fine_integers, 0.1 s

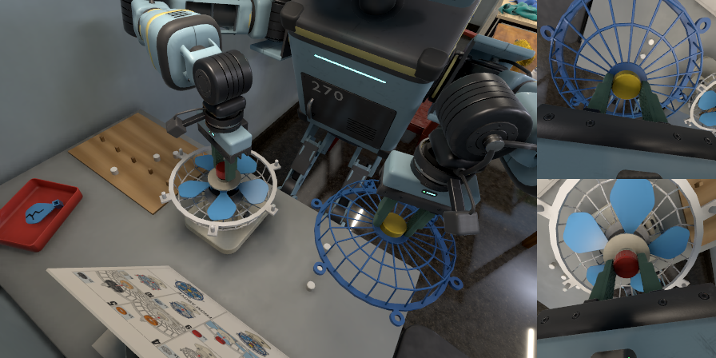R 471 -108 195, 0 -1 -100, -29 -96 0, 33. L 448 222 271, 0 -1 -100, 24 -97 1, 38. Base. Camera 789 164 644, -59 -31 -75, -55 83 10
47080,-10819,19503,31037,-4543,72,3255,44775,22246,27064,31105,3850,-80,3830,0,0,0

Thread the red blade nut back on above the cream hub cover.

47017,-10940,19418,29074,-11912,65,0,44750,22210,27173,31101,3860,-75,0,0,1,-1
